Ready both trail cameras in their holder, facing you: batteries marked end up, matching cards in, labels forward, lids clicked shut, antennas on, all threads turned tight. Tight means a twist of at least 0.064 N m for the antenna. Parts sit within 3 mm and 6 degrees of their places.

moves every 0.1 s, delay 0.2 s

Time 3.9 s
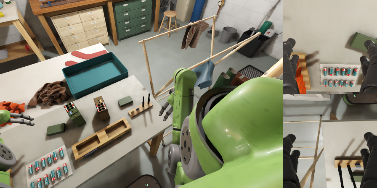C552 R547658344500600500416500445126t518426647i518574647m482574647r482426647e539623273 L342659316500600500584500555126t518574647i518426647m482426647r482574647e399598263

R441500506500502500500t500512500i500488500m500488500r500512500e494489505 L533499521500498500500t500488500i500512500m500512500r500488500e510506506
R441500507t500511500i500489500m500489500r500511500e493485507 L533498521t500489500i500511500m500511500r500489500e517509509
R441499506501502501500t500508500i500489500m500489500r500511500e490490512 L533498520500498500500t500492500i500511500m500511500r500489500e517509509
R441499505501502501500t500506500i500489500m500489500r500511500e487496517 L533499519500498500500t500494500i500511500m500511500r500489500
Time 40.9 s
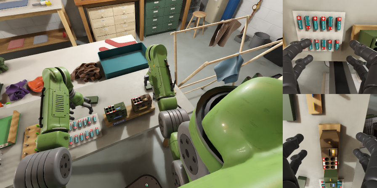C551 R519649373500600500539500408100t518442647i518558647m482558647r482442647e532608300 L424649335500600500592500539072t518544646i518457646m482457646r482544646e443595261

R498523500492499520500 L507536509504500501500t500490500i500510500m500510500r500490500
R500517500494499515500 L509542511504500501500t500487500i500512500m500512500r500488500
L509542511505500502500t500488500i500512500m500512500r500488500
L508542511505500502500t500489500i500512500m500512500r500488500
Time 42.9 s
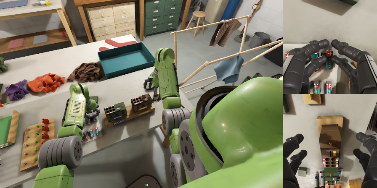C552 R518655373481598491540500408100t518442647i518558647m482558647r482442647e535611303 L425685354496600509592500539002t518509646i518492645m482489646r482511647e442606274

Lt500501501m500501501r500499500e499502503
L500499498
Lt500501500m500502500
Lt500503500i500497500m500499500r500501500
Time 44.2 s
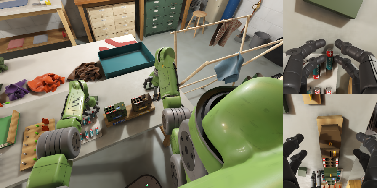C552 R518655373481598491540500408100t518442647i518558647m482558647r482442647e535610303 L423684359496599509592500540016t518516647i518484647m482484647r482517647e441603279

L496504505500501500500
L497503503
hold
L500499497501500500500
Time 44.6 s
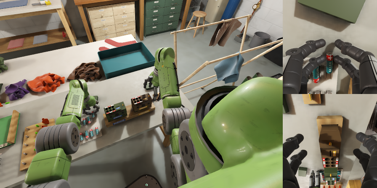C552 R518655373481598491540500408100t518442647i518558647m482558647r482442647e535610303 L422686361496600509592500539016t518516647i518484647m482484647r482516646e440601282

L500498497
hold
hold
hold
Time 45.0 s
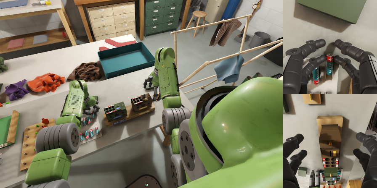C552 R518655373481598491540500408100t518442647i518558647m482558647r482442647e536610303 L422686361496599510592500539016t518516647i518484647m482484647r482516646e440601282

hold
hold
L500498497
hold
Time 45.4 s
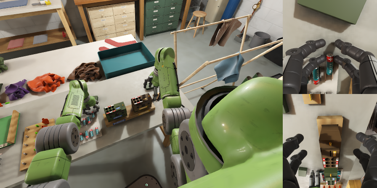C552 R518655373481598491540500408100t518442647i518558647m482558647r482442647e536610303 L422686361496599510592500539016t518516647i518484647m482484647r482516646e440601282

hold
hold
Lt500495500i500504500m500504500r500495500
hold
Lt500499499i500502499m500503499r500498499
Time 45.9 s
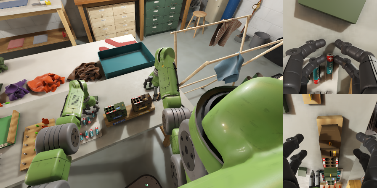C552 R518655373481598491540500408100t518442647i518558647m482558647r482442647e536610303 L422686361496599510592500539016t518516647i518484647m482484647r482516646e440602282

Lt500497498i500507497m500508497r500494497
Lt500499500i500501500m500502499r500498500
Lt500499501m500502500r500497501
Lm500502500
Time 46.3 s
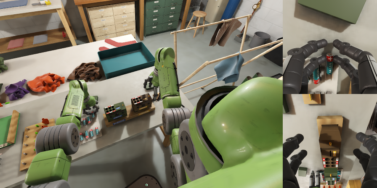C552 R518655373481598491540500408100t518442647i518558647m482558647r482442647e536610303 L422686361496599510592500539008t518513646i518488646m482487647r482514646e440601281

Lm500503500r500496500
L500487498r500496499e500500498
L500466498m500504499r500495498e501502494
L500451498
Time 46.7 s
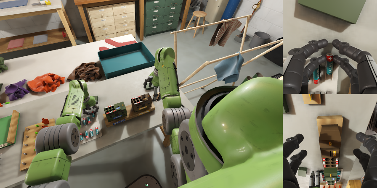C552 R518655373481598491540500408100t518442647i518558647m482558647r482442647e535610303 L422686361496599510592500539007t518512647i518488646m482487647r482514648e440601282

L500447497m500505498r500495498
L495462502503498504500r500495498
L485488510508495513500
L481504516512494518500m500506498
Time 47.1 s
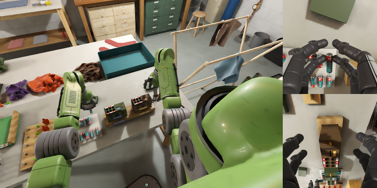C552 R518656373481598491540500408100t518442647i518558647m482558647r482442647e536611303 L422668361496599510592500539007t518512647i518488646m482486648r482513647e441601278

L482505519515494518500m500506497r500494498
L485500519517495517500
L489496518519497517500m500507497r500494497
L493490518520499516500
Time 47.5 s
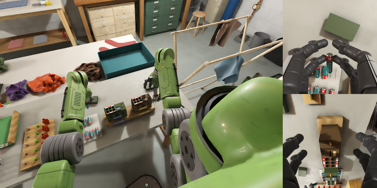C552 R518656373481598491540500408100t518442647i518558647m482558647r482442647e535610303 L414666368473593525587513547007t518512647i518488646m482487647r482513647e444607275

L499487518521500514500r500493497
L504485517522501512500
L509483517522503511500m500508497
L514481515522505509500
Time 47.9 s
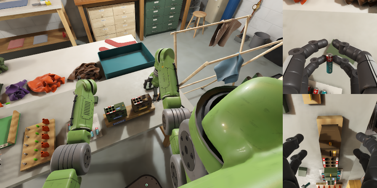C552 R518656373481598491540500408100t518442647i518558647m482558647r482442647e535610303 L410663377452574548582518554007t518512647i518488646m482487647r482513647e449616270

L519479512521507508500r500492497
L524478509521509507500
L530478507521511505500m500509497
L534479504519512504500
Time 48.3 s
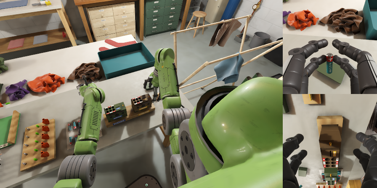C552 R518656373481598491540500408100t518442647i518558647m482558647r482442647e535610303 L416654385448548571583512554007t518512647i518488646m482487647r482513647e453624263

L539480500518514503500
L543481497517516502500m500509497r500491497
L546482494516517502500
L549485489514518501500m500510497
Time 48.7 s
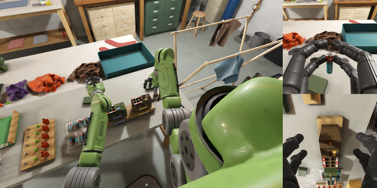C552 R518656373481598491540500408100t518442647i518558647m482558647r482442647e535610303 L431644388460522589591504540007t518512647i518488646m482487647r482513647e456631255

L552487485512520500500
L554490481510521500500r500490497
L555493477508521500500m500510496
L553497474506521500500
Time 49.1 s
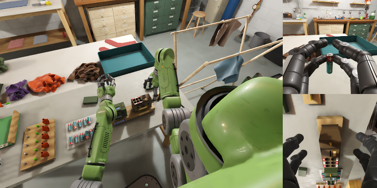C552 R518656373481598491540500408100t518442647i518558647m482558647r482442647e535610303 L454637385485502599599500515007t518512647i518488646m482488647r482513647e458636245

L550500472504521500500r500489496
L549503469502521500500
L550507464500522500500m500511496
L546512468499520501500
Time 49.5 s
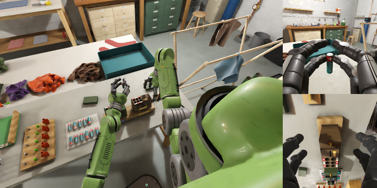C552 R518656373481598491540500408100t518442647i518558647m482558647r482442647e535610303 L478635374516493598599499484007t518512647i518488646m482488647r482513647e458634236

L530519489499512501500m500511495r500488495
L515521508
L505513510
hold
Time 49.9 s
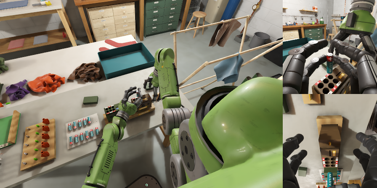C551 R518656374481598491540500408100t518442647i518558647m482558647r482442647e535611304 L497641364541494591591500459007t518512647i518488646m482488647r482513647e459629232

Lr500488495
hold
Lm500512495
Lr500487495
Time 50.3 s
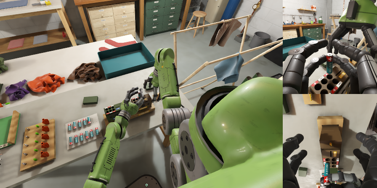C552 R518656373481598491540500408100t518442647i518558647m482558647r482442647e535610303 L499644366542494591591500458007t518512647i518488646m482488647r482513647e459631234

hold
hold
Lr500487494
Lm500513495
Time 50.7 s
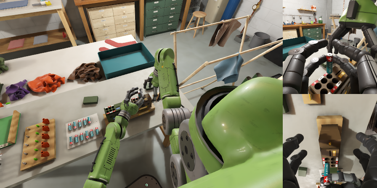C552 R518656374481598491540500408100t518442647i518558647m482558647r482442647e535611304 L499644366542494591591500458007t518512647i518488646m482487647r482512647e459631235

hold
L500500498
L500503499m500513494
L500505499r500487494
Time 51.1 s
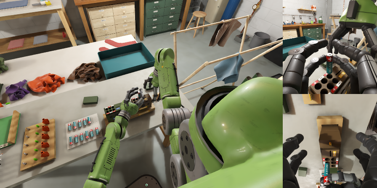C552 R518656373481598491540500408100t518442647i518558647m482558647r482442647e535611303 L499644366542494591591500458007t518512647i518488646m482487647r482512647e459631235

L500505499499500501500m500514494
L500505498r500486494
L500503498
L500503498
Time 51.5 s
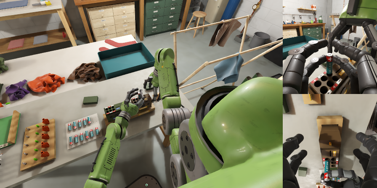C552 R518656374481598491540500408100t518442647i518558647m482558647r482442647e535611303 L499646366542495591591500458007t518512647i518488646m482488647r482512646e459631235

L500501499
L500501499
Lm500515494
hold
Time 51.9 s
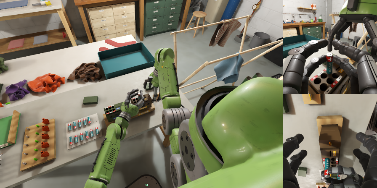C552 R518656374481598491540500408100t518442647i518558647m482558647r482442647e535611303 L499648366542495591591500458007t518512647i518488646m482488647r482512646e459632236

hold
Lr500485495
Lt500501500i500499500m500514494r500487495
Lt500506500i500494500m500509495r500492495
Lm500508495r500493495
Lm500507495r500494495
Lm500506496r500495497
Lm500505497
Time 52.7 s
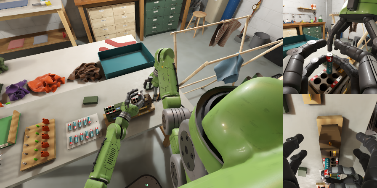C552 R518656374481598491540500408100t518442647i518558647m482558647r482442647e535611303 L499648366542495591591500458015t518516647i518485646m482487646r482513646e460632236

Lm500504498r500496498
Lm500503498r500497499
Lm500503499r500498499
Lm500502499
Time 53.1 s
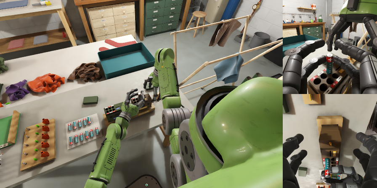C552 R518656374481598491540500408100t518442647i518558647m482558647r482442647e535611303 L499648366542495591591500458019t518517647i518483647m482487645r482513645e459632236

Lm500501500r500499500
Lr500499500
Lm500500501r500500501
L496498493m500500501r500501501
L490497484499499500500m500499501
L479496483493497500500m500498501r500502500
L468495487487494500500m500497501
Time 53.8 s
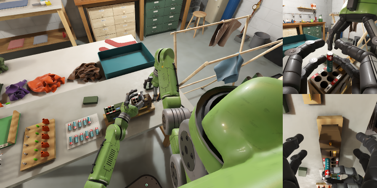C552 R518656373481598491540500408100t518442647i518558647m482558647r482442647e535610303 L498648364541496591591500459019t518517647i518483647m482486646r482515646e459632234

R498500497 L463493491484493500500r500502501
R491505496502500497500 L468493494485494500500
R484510494503500495500 L475493496488495500500e497471496
R480512492502501494500 L479494496490495500500e498493493
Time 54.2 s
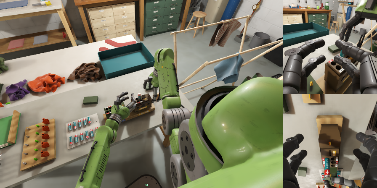C551 R517656373481598492540500408100t518442647i518558647m482558647r482442647e535611304 L484647360534514593594493467019t518517647i518483647m482483647r482517646e457619228

R479512491502501494500 L479494496490495500500e498500493
R479511491503500494500 L477494496490495500500e498500495
R477519489504500493500 L467495494485493500500
R473526489504500492500 L456494492479491500500
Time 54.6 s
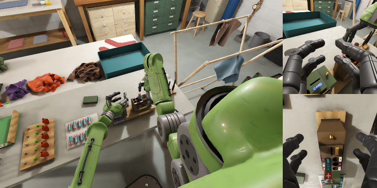C552 R509661370490599496539500408100t518442647i518558647m482558647r482442647e531614300 L475645358528529592596488475019t518517647i518483647m482483647r482517647e456611225

R480521491503500494500 L447493491475489501500
R492508496 L445493492474488501500
L447497491474488501500
L450502490473488500500
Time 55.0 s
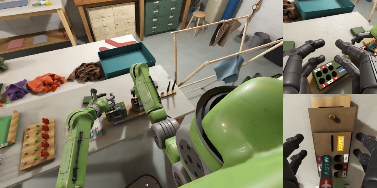C551 R500670367500600500539500408100t518442647i518558647m482558647r482442646e527620296 L454644355515557581598484493019t518517647i518482647m482483647r482517647e454611226

L458515489473488500500
L466529488473489501500
L475541487474490501500
L480546486476490501500
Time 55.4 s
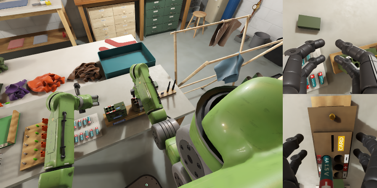C552 R500670367500600500539500408100t518442647i518558647m482558647r482442646e527621295 L433649349503584554598485517019t518517647i518482647m482483647r482517647e449605238

L483549485477490501500
L484549486477490500500
L489534490484493500500
L495512495494497501500
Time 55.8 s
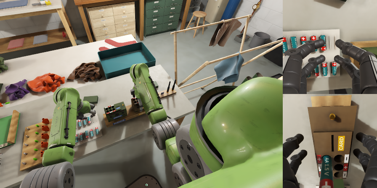C552 R501670367500600500539500408100t518442647i518558647m482558647r482442646e527621295 L424671342497598520594496535019t518517647i518482647m482483647r482517647e445602253

R500499498
L501498498
hold
hold
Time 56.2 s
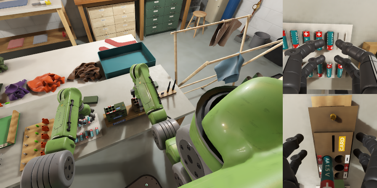C552 R501670367500600500539500408100t518442647i518558647m482558647r482442646e527621295 L422677340496599509592500540019t518517647i518482647m482483647r482517647e443601260

hold
R499500500 L500500501
L500500501
hold
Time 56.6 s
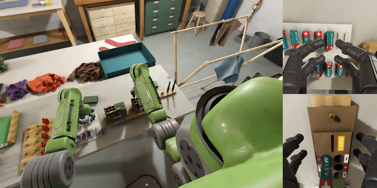C552 R500670367500600500539500408100t518442647i518558647m482558647r482442646e527621295 L422677341496599510592500540019t518517647i518482647m482483647r482517647e443601260

hold
R499503497 L495506509t500499500i500501500m500501500r500498500
R499507497 L490514519t500495500i500505500m500505500r500494500
R500509499 L491516517
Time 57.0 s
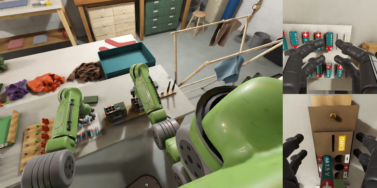C552 R500670367500600500539500408100t518442647i518558647m482558647r482442646e527621295 L422677342496599510592500540019t518517647i518482647m482483647r482517647e443601261

R501509501 L494515511t500495500i500505500m500505500r500495500
R502514500 L495509511t500499500i500501500m500502500r500498499
R503519498 L494502514t500496498i500506498m500506497r500493497
R502525497 L493500516t500495498i500508497m500509496r500490496
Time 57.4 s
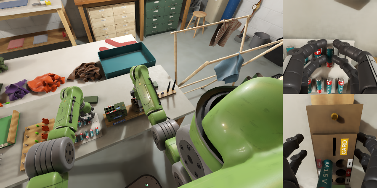C552 R500673368500600501539501408100t518442647i518558647m482558647r482442646e527622295 L419684349496599509592500540009t518512647i518487647m482488647r482512647e440601270

R502528498498500499500 L493500517t500495498
R501523498e500502500 L495501511
hold
hold
